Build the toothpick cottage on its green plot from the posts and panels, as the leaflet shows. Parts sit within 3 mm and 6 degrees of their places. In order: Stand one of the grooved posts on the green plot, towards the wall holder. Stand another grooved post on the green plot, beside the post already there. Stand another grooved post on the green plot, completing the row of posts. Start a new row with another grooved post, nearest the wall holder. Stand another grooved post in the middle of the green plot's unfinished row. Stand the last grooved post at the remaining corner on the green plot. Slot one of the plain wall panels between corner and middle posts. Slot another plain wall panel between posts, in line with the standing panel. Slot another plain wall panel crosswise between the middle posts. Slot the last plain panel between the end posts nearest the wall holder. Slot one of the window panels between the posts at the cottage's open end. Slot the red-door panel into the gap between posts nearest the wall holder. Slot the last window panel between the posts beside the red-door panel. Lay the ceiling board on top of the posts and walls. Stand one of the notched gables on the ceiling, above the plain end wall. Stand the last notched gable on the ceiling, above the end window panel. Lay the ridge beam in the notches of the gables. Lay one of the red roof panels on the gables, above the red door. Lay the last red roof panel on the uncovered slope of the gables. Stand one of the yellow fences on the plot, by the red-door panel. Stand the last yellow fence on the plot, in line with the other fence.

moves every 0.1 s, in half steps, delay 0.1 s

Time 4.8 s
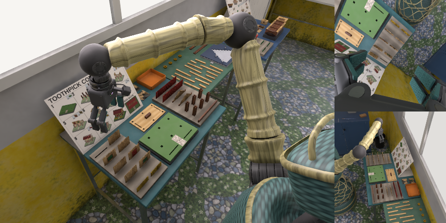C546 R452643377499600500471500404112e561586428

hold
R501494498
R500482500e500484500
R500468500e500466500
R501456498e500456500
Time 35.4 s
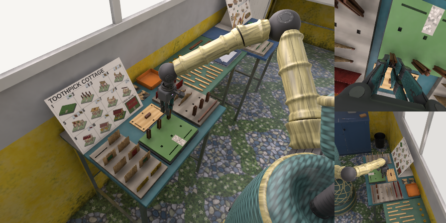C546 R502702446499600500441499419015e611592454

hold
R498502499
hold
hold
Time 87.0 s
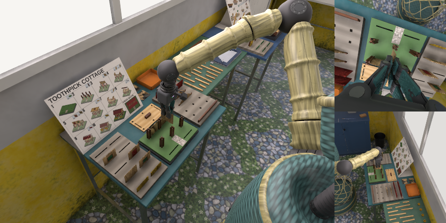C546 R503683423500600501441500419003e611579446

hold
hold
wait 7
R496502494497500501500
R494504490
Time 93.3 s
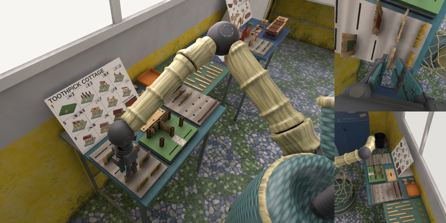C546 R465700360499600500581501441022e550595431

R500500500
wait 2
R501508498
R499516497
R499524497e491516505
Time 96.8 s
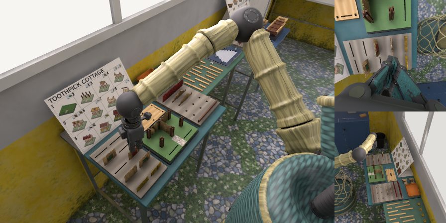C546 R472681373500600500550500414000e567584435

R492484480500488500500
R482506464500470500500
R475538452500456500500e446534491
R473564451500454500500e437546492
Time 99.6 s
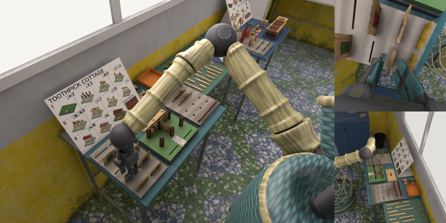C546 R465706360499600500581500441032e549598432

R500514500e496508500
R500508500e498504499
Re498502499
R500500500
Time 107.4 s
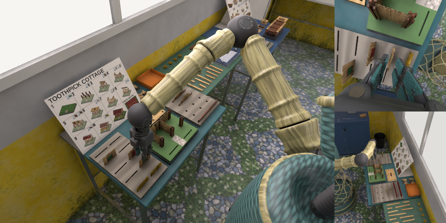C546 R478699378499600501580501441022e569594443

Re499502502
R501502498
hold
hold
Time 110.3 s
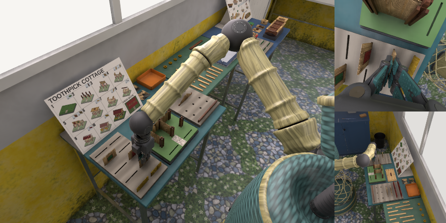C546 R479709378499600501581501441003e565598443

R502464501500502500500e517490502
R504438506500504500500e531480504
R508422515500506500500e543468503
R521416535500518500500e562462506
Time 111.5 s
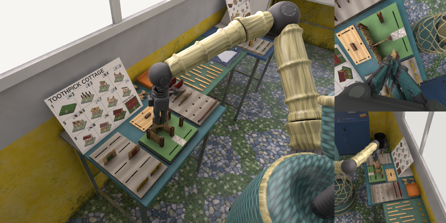C546 R496675409499600500516500401003e603583447

R543490577501568498500
R544498577500566500500e562498501
R544506577500562500500e559506507
R544516575501552498500e550510507
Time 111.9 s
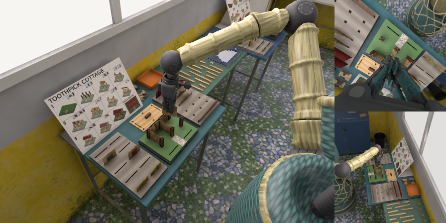C546 R506674426499600499465499406003e618581448

R538528568501540498500e540512509
R526536546503526499500e522514509
R515536525503512499500
R505526507
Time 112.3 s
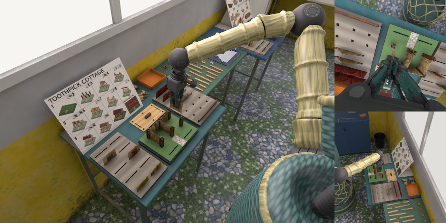C546 R514680439499600500441499419003e627584450

R500512500500500500500
R499506497
hold
R500502500
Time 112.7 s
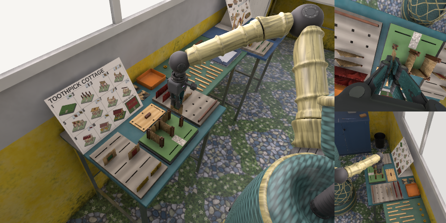C546 R514683439500600500441500419003e627585450

hold
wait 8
R496502494
R494504490503502499500
R495508493
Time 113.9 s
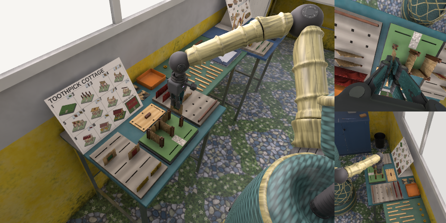C546 R514684439500600500441500419003e626585450

R497510496
R500512500
R500512500
R500510500
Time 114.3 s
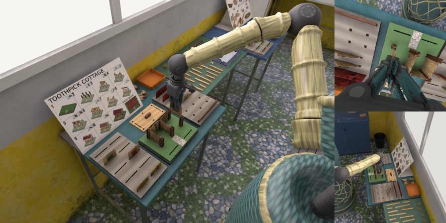C546 R513686438500600501440501420003e624585450

R500508500
R500512500e499510506
R499520497
R498528499
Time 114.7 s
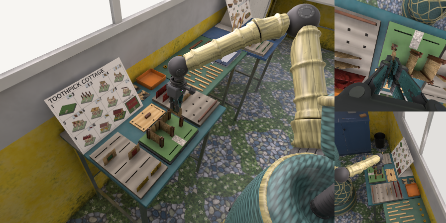C546 R513689438500600501440501420003e624586451

R500536500
R501540498
R501538498e488516510
R498532499e491516509
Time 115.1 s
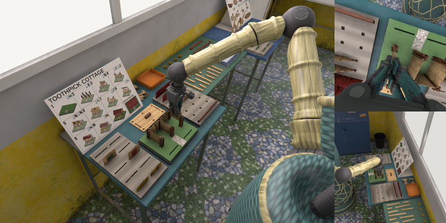C546 R513696438500600501440501420003e621588452

R498526499
R500520500
R501512498
R501506498
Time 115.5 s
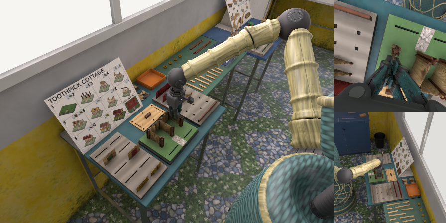C546 R513703438500600501440501420003e619591454

hold
hold
R498502499500500500511
hold
hold
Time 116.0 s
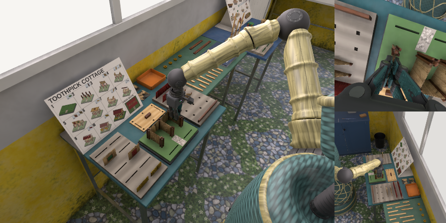C546 R513703438500600501440501420005e618591454

hold
hold
hold
hold
R501480498
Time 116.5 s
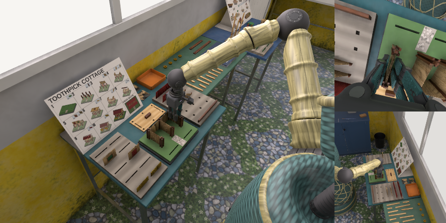C546 R513703438500600501440501420017e618591454

R499460497500500500505
R491454491500496500500e507488495
R483462480500490500500
R465472463500476500500
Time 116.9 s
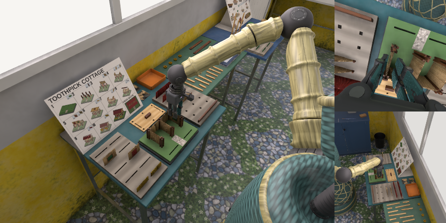C546 R512697437500600501441500419022e620589452

R449478446500462500500e446492491
R440484437500450500500e436500493
R440490437498444499500e434502494
R442492441498440499500e434506494
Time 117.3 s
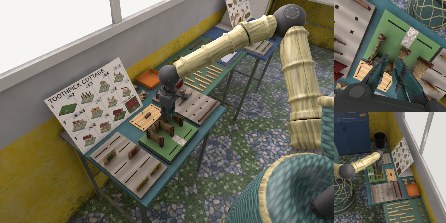C546 R502692426500600501466501406022e610587451

R444496441500436500500e437510496
R445498440499436502500e437516496
R444500441499436502500e438516494
R444504441499436502500e436516491
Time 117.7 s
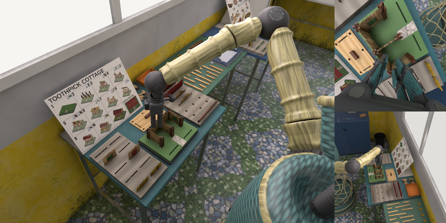C546 R489690413500600501513501401022e595589449

R443506439499438502500e434520490
R443508439499440502500e430522488
R443512439500442500500e427522484
R444518441500452500500e428524483
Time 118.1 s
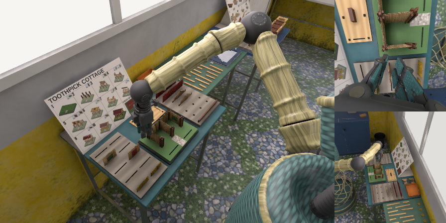C546 R477692400499600501558501418022e580592447

R449524444499462502500
R463526462499476502500
R480526477499488502500
R491520491
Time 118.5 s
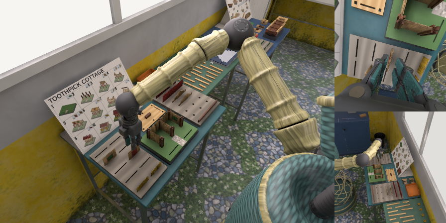C546 R466697388500600501579501439022e565597442

R499514497499498502500
R500508500
R500504500500500500500
hold
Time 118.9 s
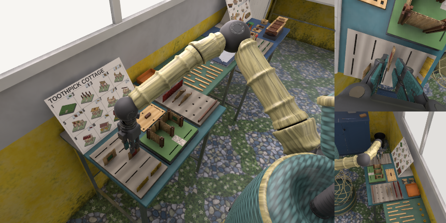C546 R465700387499600500581501441022e563599442

hold
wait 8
R503502504
R505506507
R506508505e505510509
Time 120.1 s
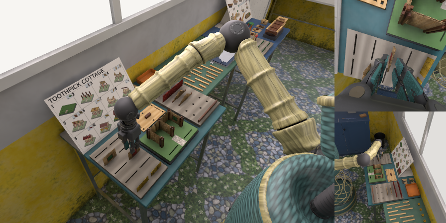C546 R465700388499600500581501441022e563599442

R504510502
R500520500
R499526497
R501526498
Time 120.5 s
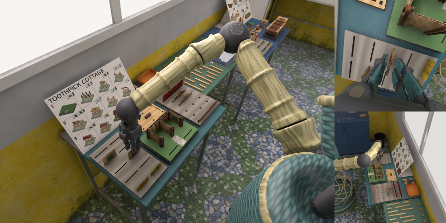C546 R466703388499600500581501441022e563601444

R500522500
R500514500
R500508500
hold
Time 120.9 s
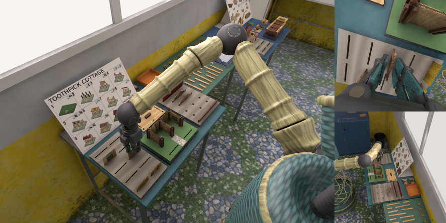C546 R466708388499600500581501441022e562602443

hold
R501500498500500500478
hold
hold
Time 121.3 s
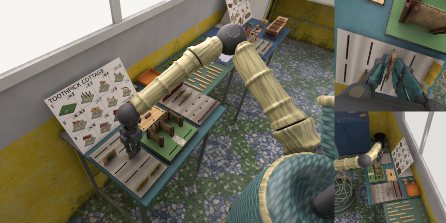C546 R466709388499600500581501441019e562602444

hold
hold
hold
R498486499e504500502
R500470500e511492501
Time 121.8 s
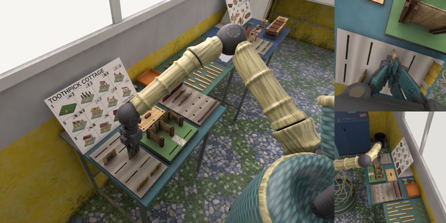C546 R466708388499600500581501441003e562602444

R505452503e519478498
R514436507e532470502
R534426517e553468510
R552424526e573466516
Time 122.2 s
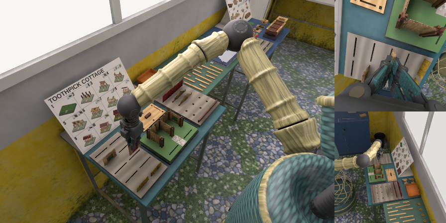C546 R468697389499600500581501441003e566598444

R566432534e586470520
R575444537e593478523
R584458541e599488526
R586470542e599496526
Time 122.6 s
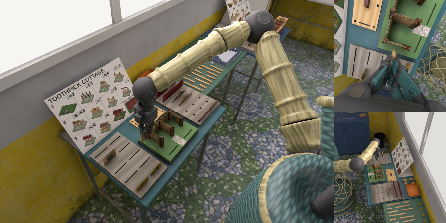C546 R483683397498600500581502441003e585592448

R582484542e591504523
R571496537e580510519
R552510526501502498500e555512516
R532518516
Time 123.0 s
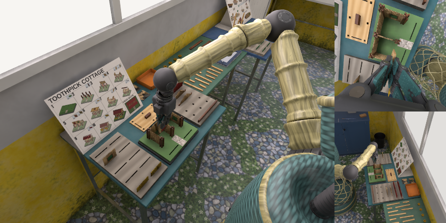C546 R500680405498600500581502441003e606592453

R514518507
R504514502
R498508499
hold
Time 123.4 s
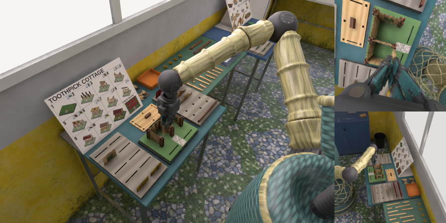C546 R503683407499600500580501440003e610594455

hold
R500500500
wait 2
R501506498
R503512499
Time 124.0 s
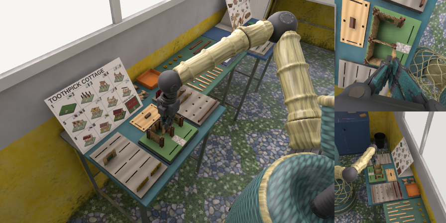C546 R503684407499600500580501440003e609594455

R501514498
R500514500
R500512500
R501510498
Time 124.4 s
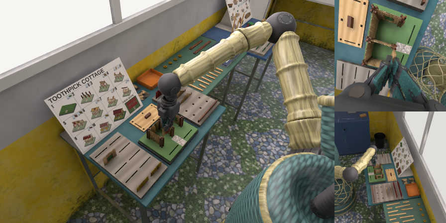C546 R503687407499600500580501440003e609595455

R501512498
R500518500
R498528499e492518507
R498536499
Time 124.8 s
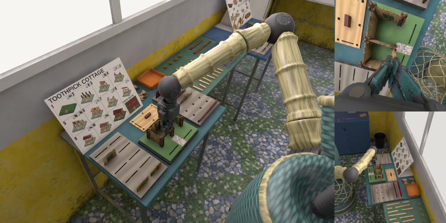C546 R504691407499600501580501440003e608596456

R500540500
R501538498
R501532498
R500526500
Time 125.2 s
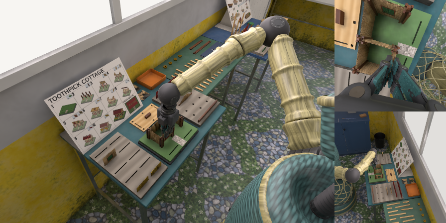C546 R504699407499600500580501440003e605600457

R500520500
R498514499e496512505
R498508499
R500502500
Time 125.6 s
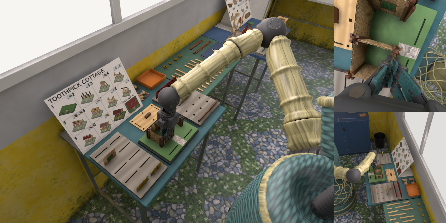C546 R503703407499600500580501440003e603602458

hold
hold
R500502500500500500511
hold
hold
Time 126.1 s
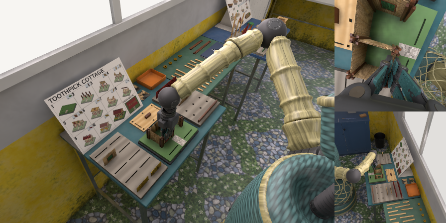C546 R503703407499600500580501440006e604602458

hold
hold
hold
hold
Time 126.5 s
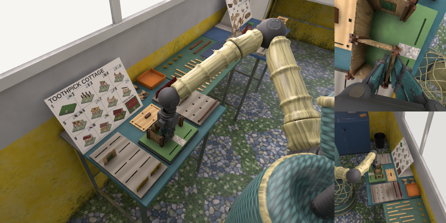C546 R503704407499600500580501440017e604602458

R500474500
R496450498500500500505
R480438490e495476488
R460442481e470476483
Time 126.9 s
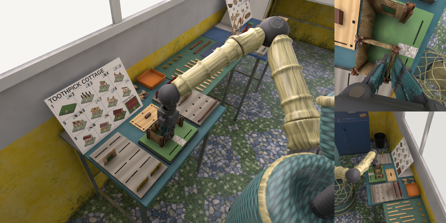C546 R503698407498600500580502440020e605599457

R430456470e436476475
R408468461e407480468
R395482455e392490465
R393494454e391498462
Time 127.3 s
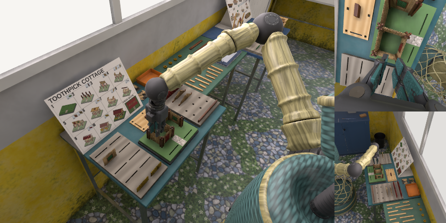C546 R489688401499600500580501440022e592594452

R393504454e393504459
R393510454e394510457
R393516454e397518456
R397522456499500502500e400522453
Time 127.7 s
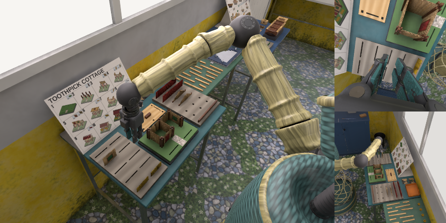C546 R465688391500600500580501440022e568595443

R406532460e408528455
R417536466e420530459
R443538476e443530472
R469536487
